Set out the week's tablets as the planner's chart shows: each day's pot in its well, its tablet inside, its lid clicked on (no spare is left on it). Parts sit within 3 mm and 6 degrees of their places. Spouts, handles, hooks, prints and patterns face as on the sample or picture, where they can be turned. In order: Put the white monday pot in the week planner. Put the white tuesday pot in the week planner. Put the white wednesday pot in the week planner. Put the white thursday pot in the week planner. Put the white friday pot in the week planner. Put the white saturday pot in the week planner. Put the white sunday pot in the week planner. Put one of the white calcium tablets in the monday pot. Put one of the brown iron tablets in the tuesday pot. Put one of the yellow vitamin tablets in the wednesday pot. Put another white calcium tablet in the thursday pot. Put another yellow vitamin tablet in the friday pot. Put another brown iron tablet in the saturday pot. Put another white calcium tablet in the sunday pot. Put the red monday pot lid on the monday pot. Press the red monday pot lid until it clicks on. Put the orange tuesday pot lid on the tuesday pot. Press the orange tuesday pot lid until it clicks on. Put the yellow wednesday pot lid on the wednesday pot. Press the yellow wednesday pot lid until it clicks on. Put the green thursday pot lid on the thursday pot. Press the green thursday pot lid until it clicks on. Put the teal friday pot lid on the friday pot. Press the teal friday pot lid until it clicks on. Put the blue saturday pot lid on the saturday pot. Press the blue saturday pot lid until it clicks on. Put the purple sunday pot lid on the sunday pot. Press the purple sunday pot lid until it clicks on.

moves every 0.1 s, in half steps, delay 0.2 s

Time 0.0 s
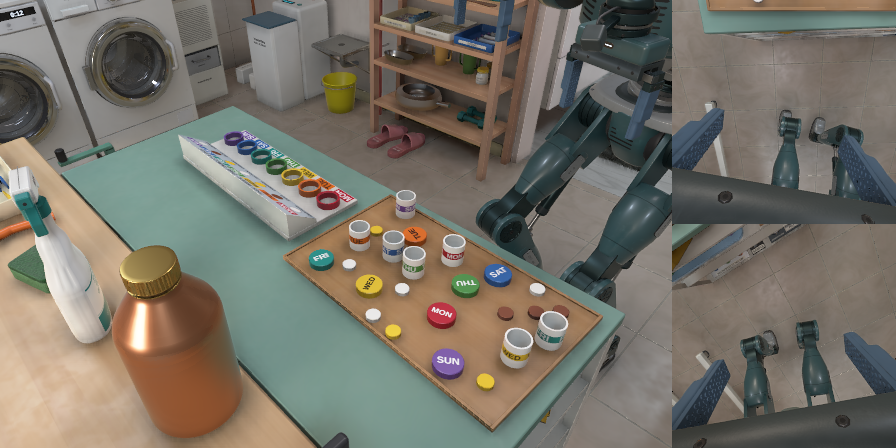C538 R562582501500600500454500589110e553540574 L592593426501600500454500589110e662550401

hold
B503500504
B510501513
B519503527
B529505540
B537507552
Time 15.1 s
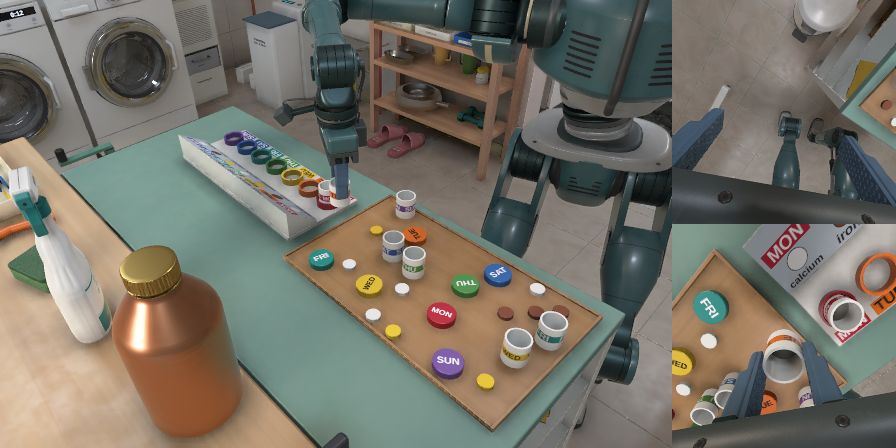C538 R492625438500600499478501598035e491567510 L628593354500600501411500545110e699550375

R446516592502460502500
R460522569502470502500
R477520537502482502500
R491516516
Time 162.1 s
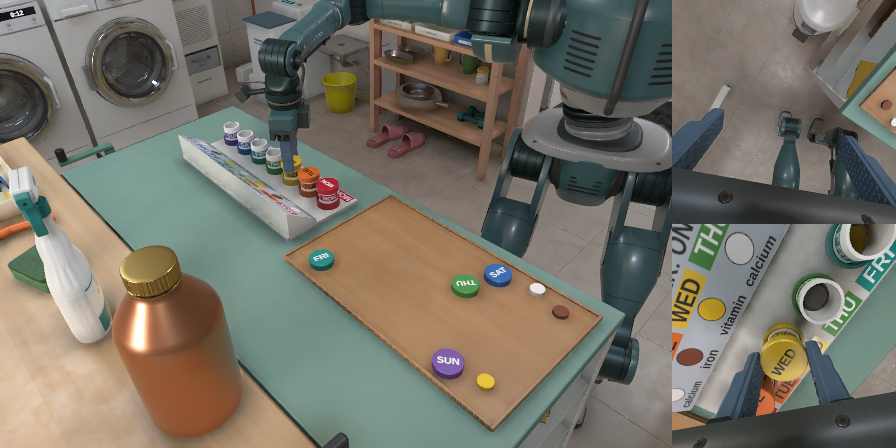C538 R469636473500600500507500600041e504576540 L628593354500600501411500545110e699550375

hold
R500498500
R500492500
R500484500
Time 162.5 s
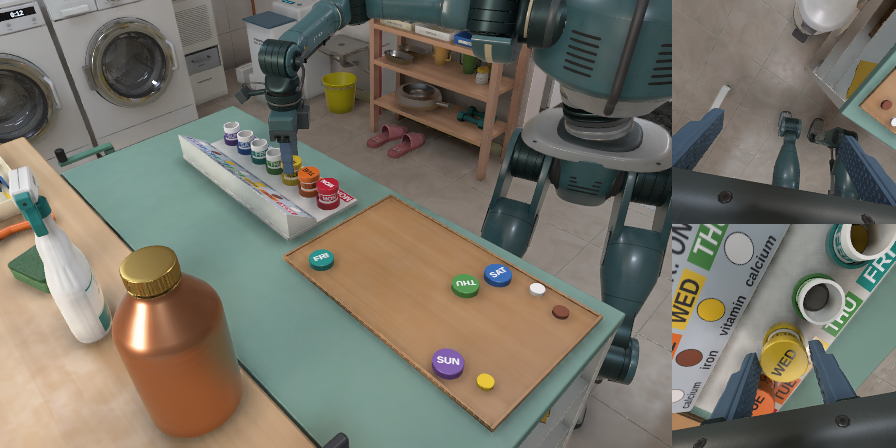C538 R469637473500600500507500600047e504576540 L628593354500600501411500545110e699550375

R502480500
R502482500500500500480
R500490500
hold
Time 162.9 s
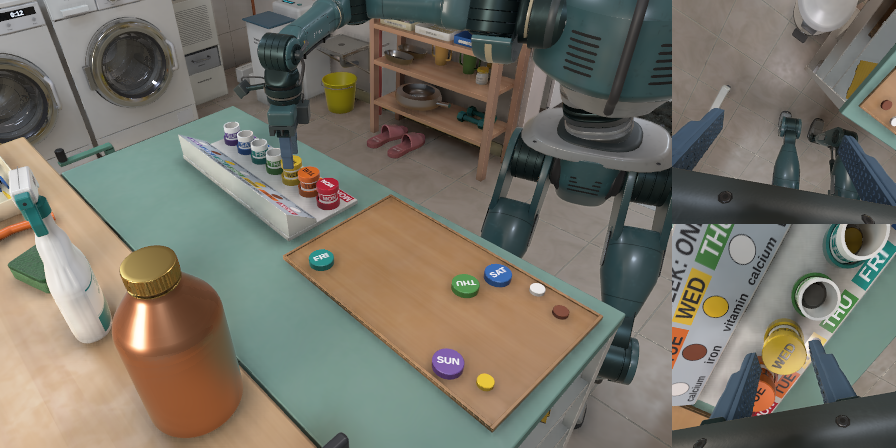C538 R470634473500600500507500600047e504576540 L628593354500600501411500545110e699550375

R500498500
hold
R500500500
hold
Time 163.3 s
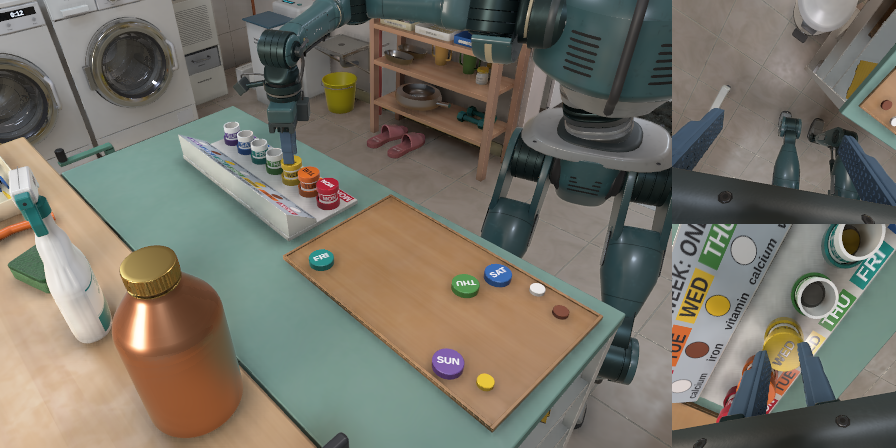C538 R470633473500600500507500600027e504576540 L628593354500600501411500545110e699550375

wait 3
R500508500
R500516500
R498524500
R498526500
R498534502
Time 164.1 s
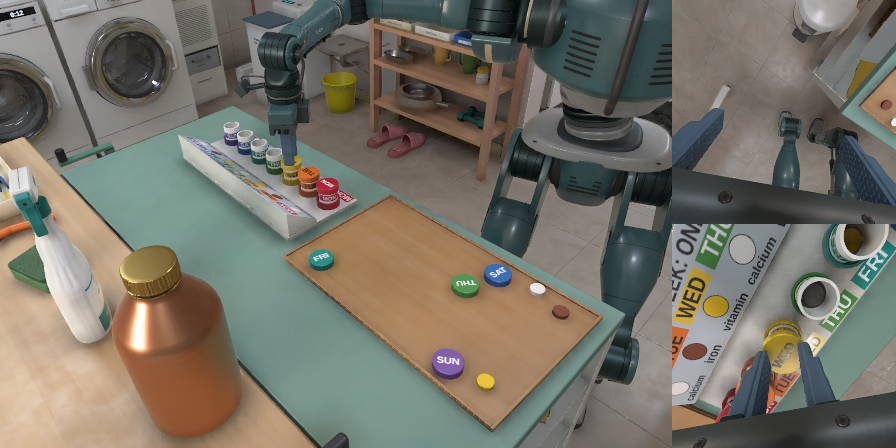C538 R470634473500600500507500600027e504576540 L628593354500600501411500545110e699550375

R498540502502500498500
R498544502
hold
R498544502
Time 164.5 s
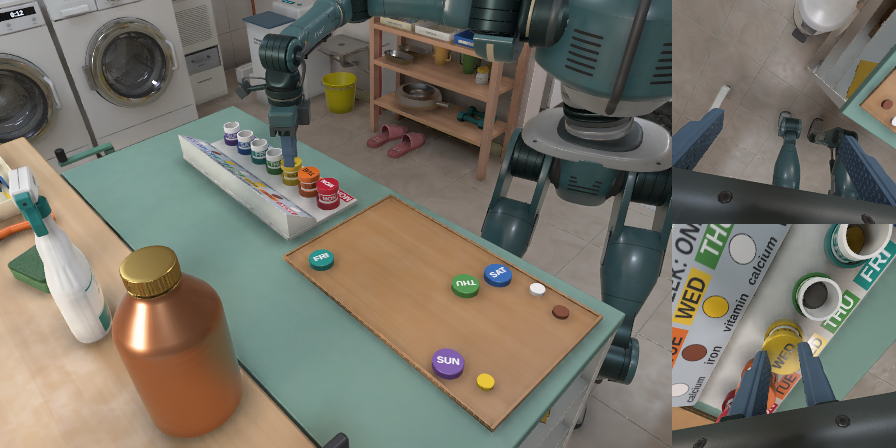C538 R470634473499600499507501600027e504576540 L628593354500600501411500545110e699550375

R498542502
R498532502
R498518502
R498506502
R500496502
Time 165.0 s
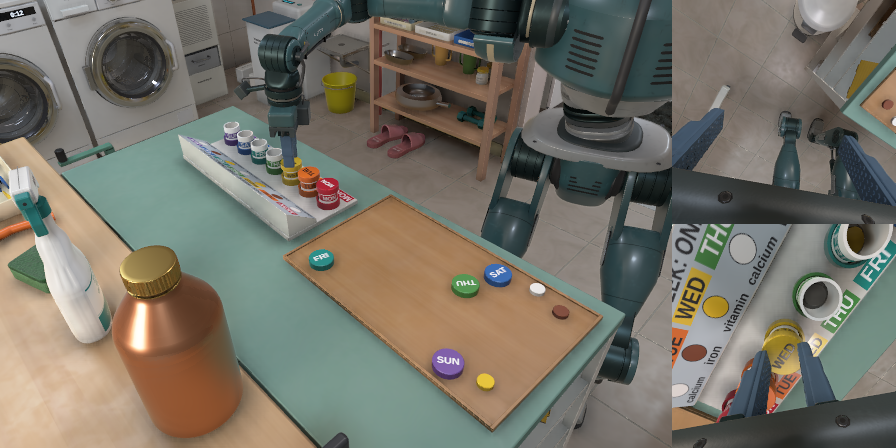C538 R470634473500600500507500600027e503576539 L628593354500600501411500545110e699550375

R500492502
R500492500500500502521
hold
hold
